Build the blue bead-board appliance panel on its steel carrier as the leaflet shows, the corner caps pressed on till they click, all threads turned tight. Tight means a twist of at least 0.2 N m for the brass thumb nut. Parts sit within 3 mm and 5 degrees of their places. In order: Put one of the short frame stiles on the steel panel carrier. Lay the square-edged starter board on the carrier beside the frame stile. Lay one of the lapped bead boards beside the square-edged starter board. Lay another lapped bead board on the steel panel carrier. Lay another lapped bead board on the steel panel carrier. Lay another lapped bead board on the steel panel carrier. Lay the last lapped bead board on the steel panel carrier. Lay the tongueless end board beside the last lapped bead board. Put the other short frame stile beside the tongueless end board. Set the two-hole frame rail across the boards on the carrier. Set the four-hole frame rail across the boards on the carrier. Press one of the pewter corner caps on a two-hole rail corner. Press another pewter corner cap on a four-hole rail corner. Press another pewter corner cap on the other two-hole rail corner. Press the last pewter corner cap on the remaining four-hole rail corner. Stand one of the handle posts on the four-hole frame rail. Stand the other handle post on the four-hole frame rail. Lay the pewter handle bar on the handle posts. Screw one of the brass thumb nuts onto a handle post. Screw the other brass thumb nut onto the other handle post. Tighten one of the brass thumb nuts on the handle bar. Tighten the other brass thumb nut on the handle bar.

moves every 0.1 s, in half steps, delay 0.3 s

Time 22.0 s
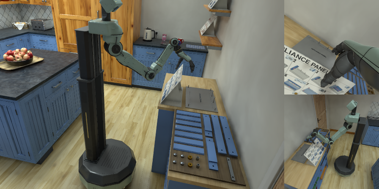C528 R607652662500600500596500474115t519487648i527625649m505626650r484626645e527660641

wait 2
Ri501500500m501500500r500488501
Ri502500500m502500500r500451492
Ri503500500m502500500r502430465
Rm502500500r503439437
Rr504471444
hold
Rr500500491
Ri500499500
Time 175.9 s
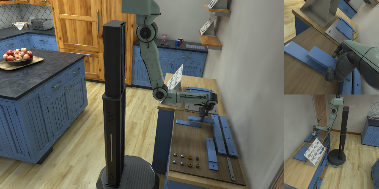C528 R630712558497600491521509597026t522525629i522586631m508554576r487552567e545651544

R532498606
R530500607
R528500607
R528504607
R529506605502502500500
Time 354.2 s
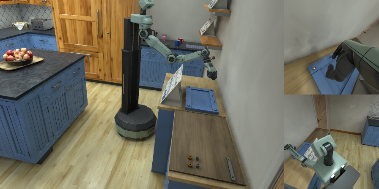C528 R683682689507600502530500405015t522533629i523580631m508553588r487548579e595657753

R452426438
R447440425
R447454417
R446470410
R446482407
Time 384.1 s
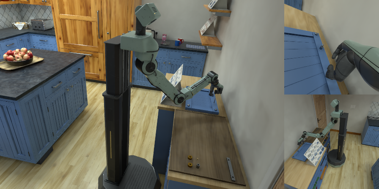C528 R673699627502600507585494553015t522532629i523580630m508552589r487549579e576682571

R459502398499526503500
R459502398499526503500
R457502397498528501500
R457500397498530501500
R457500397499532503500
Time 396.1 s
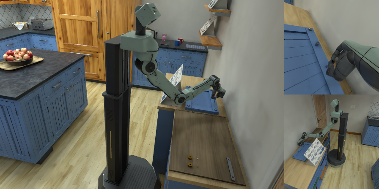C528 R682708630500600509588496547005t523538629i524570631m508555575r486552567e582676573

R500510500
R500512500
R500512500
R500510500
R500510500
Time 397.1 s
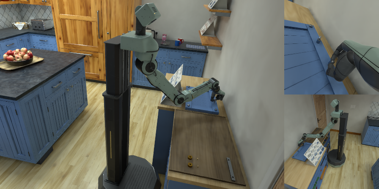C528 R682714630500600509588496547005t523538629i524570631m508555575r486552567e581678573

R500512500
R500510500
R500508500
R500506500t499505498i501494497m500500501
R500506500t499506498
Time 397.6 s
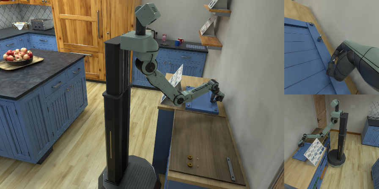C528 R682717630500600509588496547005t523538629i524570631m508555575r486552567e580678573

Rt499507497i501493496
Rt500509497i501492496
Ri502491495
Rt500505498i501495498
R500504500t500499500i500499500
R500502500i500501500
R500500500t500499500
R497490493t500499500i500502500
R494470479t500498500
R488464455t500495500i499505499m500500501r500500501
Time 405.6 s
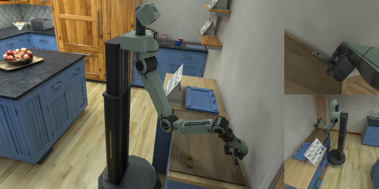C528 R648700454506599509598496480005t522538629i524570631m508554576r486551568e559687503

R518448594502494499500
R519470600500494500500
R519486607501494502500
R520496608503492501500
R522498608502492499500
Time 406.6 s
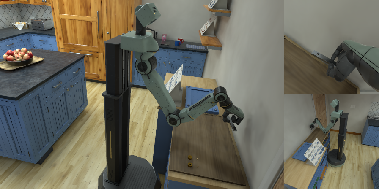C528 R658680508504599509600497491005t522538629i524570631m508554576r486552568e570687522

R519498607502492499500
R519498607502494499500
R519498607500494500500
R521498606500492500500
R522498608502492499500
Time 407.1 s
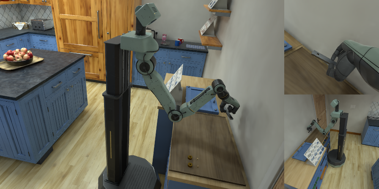C528 R663680535504599510600497498005t522538629i524570631m508554576r486552568e573688533

R519498607502492499500
R519500607502492499500
R519498607501494497500
R519498607499494498500
R519498607500494500500
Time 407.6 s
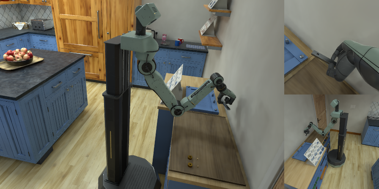C528 R669680565502599511600497505005t522538629i524570631m508554576r486552568e577686547

R519498607502494499500
R519498607
R520498604501496497500
R519498607
R518496605
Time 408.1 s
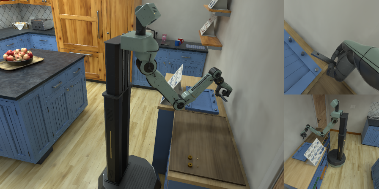C528 R674681595502599511599497510005t522538629i524570631m508554576r486552568e580681561

R519496600
R518498594
R515498576
R511498554
R505496528
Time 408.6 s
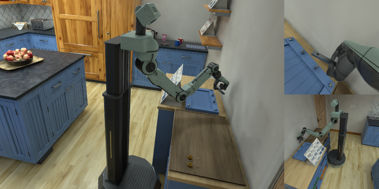C528 R680681624502599511599497512005t522538629i524570631m508554576r486552568e584673576

hold
hold
hold
R499500498
R500510500e501510497
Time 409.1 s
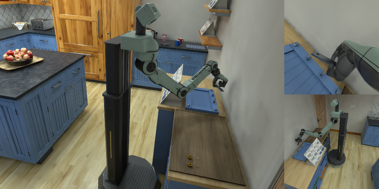C528 R682680634502599511599496512005t522538629i524570631m508554576r486552568e586668583

R500524500e502526499
R499540498e502540499
R501546497e499544498
R500546500e499542498
R500540500e500540500
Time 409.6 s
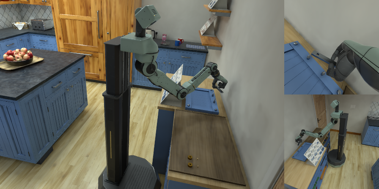C528 R682685634503599511599496512005t522538629i524570631m508554576r486552568e585671583

R500526500e504536500
R499508498
hold
hold
hold
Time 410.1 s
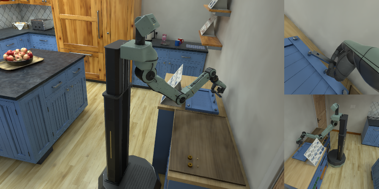C528 R682695634503599511599496512005t522538629i524570631m508554576r486552568e585682583

hold
R502512516500514500500
R504522533500528500500
R505524539500534500500
R506522536500534500500
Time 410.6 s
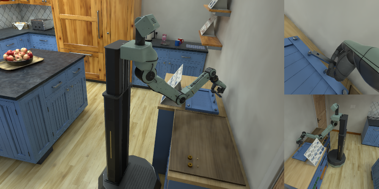C528 R682695634503599511599496510005t522538629i524570631m508554576r486552568e586683583

R506524536499530498500
R505524535499522498500
R502518521499512498500
R500510506
R500506500
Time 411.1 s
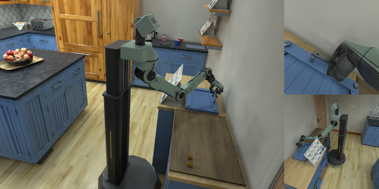C528 R684703644505599510598497481005t522538629i524570631m508554576r486552568e584678592

R499504498
hold
hold
hold
R500498500
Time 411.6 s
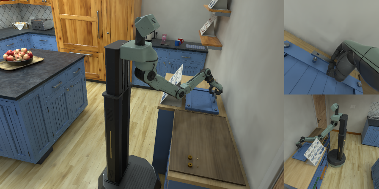C528 R684705646506599510597496478005t522538629i524570631m508554576r486552568e584676594

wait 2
R500498500501502502500
hold
R502500499
R502504499
R499506498
R499508498
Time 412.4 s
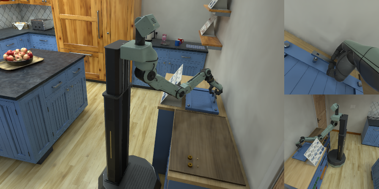C528 R685705646506599510597497477005t522538629i524570631m508554576r486552568e584676594

R500506500
R500506500
R497506499
R497504499
R500500500
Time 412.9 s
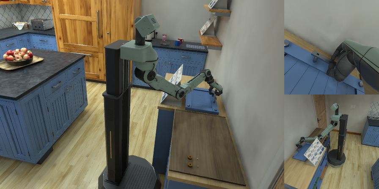C528 R685707646506599510597497477005t522538629i524570631m508554576r486552568e584676594

hold
hold
hold
R499502498502500499500
R499506498504500499500
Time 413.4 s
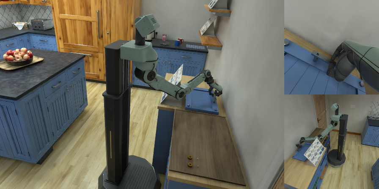C528 R685709646506599510597497477005t522538629i524570631m508554576r486552568e584677594

R499508498
R500508500
R500508500
R499510498
R499510498
R500510500
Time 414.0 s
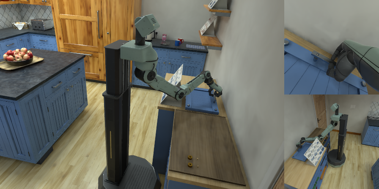C528 R685711646506599512597496477005t522538629i524570631m508554576r486552568e583678593

R500506500t503512494
hold
hold
Rt501506498i501494498
R500502500t499500500i500499500
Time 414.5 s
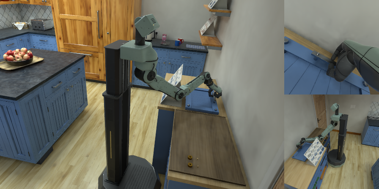C528 R685713646507599512597496477005t522538629i524570631m508554576r486552568e583679593

R500500500t500499500i500501500
R500494500
R499476496t500499500i500501500
R498456490t500499500i500501500
R494452470t500495500i499507500m500499504r500498503
R491462452t500495501i499508500m500500507r500497507
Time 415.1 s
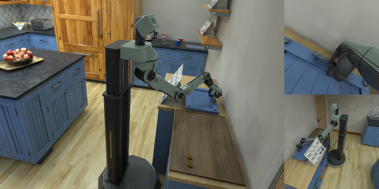C528 R685713646506599511597496477007t522537629i524571631m508554576r486552568e583679593

R489480446500500500500t500497500m500500507r500497508
R491492456m499500507r500498508
R494500474i500501500m499499506
Rt500501500m500499505r500500503
Rm500499503
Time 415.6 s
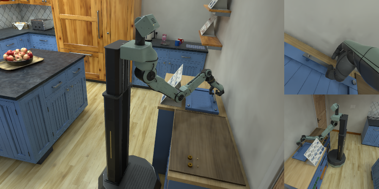C528 R683703637507599512597496477015t522532629i523579631m508554582r487549574e582682589

Rr500500501
Rm500500501
R500490500e500490500
R500474500e500474500
R500458500e500460500
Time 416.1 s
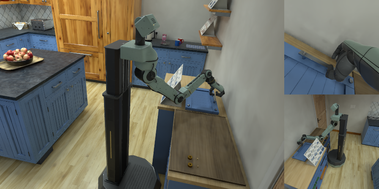C528 R682703634507599512597496477014t522533629i523580631m508552589r487548579e582684587

R499450498e501456502
R499450498e503456501
R500458500e500458500
R500470500e497462499
R500486500e497478499
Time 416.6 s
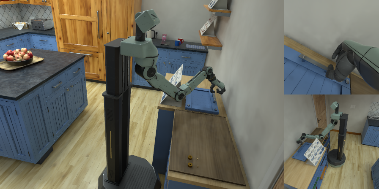C528 R682693633507599512597496477014t522533629i523580631m508553589r487548579e582674587

R500498500
hold
hold
hold
R486500475500502500500t500499500i500502500
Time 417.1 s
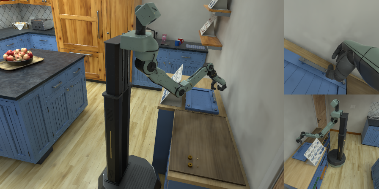C528 R682688633507599512597496477014t522533629i523580631m508553589r487548579e582668587

R473504448500504500500t500495500i499505500
R462506427500506500500
R454506413498506501500
R449510406497506503500
R449510404497508503500
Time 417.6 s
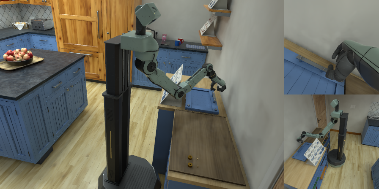C528 R679688628507599512597496475017t522531629i523582631m508553589r487548579e580673584

R448510402497510503500
R448510402497510503500
R446510403497510503500
R446508403496510501500
R448508402494510502500
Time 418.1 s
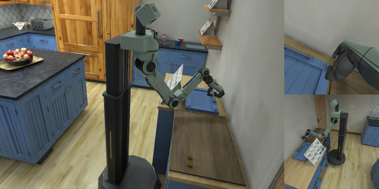C528 R666690603507599510595496468022t522528629i522585631m508553590r487548579e569686572

R448510402495510504500
R448510402497510503500
R447510400497512503500
R448508402495512504500
R448508402495510504500
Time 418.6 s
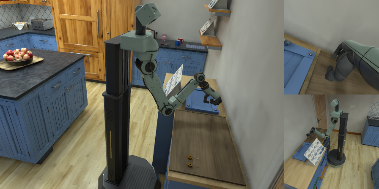C528 R651693576507599507591496460022t522528629i522585631m508553590r487548579e557696559

R448510402496510501500
R446510403496512501500
R446510403495512504500
R448508402495512504500
R449510404496510501500
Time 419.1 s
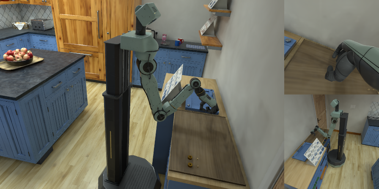C528 R635696547506600504587496450022t522528629i522585631m508553590r487548579e542702547

R448510402496510501500
R448508402496510501500
R449508404496510501500
R449510404497510503500
R449508404496510501500
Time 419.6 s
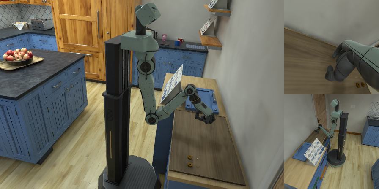C528 R621698523505600501582497442022t522528629i522585631m508553590r487548579e532704543

R449508404496508501500
R446510403496508501500
R449510404496506501500
R450508408496504501500
R452508412
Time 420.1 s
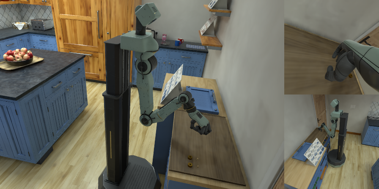C528 R605701493504600499576497436022t522528629i522585631m508553590r487548579e524705539

R455508415
R462506427
R472504447
R484502472
R494500491
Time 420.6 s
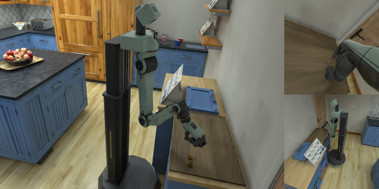C528 R593703471504600498575496434022t522528629i522585631m508553590r487548579e524705536

hold
hold
R503522503
R505544507
R505556507
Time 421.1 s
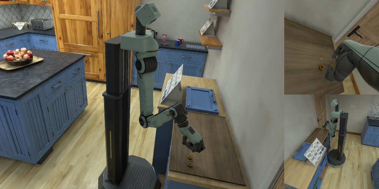C528 R589703463503600498575496434022t522528629i522585631m508553590r487548579e524705533

R504560505498500501500
R501556504
R501548502
R500538500
R501528502
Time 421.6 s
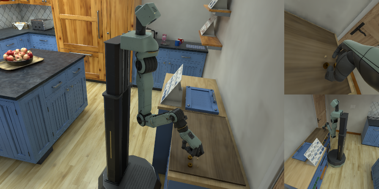C528 R590715464502600497575496434022t522528629i522585631m508553590r487548579e519705540

R500516500
R500504500
hold
hold
R497500499t500502500i500498500
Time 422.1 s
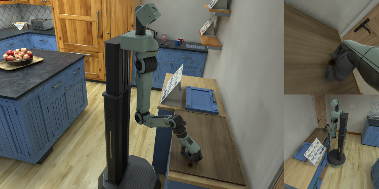C528 R590724464503600497575496434022t522528629i522585631m508553590r487548579e516706544

R497500499503502501500t500505500i501494500
hold
Ri501494500
Rt500502500i501494500
Ri501494500
Rt500502500i501494500
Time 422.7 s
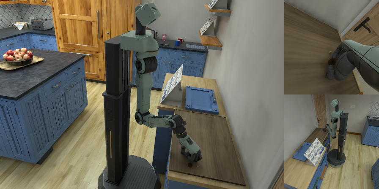C528 R590724464502600498574497433016t522532629i523580631m508553590r487548579e516706544

Rt500500499i500498499
Rt501506497i501494496m500500497r500500498
Rt501511495i501490494m500500496r500500496
Rt501512495i502489494
Rt501513495i503486493m500500496r500500496
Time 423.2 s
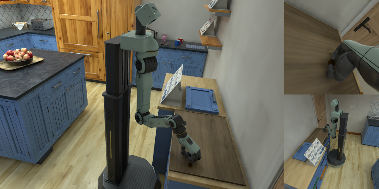C528 R590724464502600498574497433011t522533629i524574632m508553590r487548579e516706544

Rm500500496r500500497
Rm500500496r500500497
Rt500512495m500500496r500501497
R500494500
R502472506m500500496r500501497
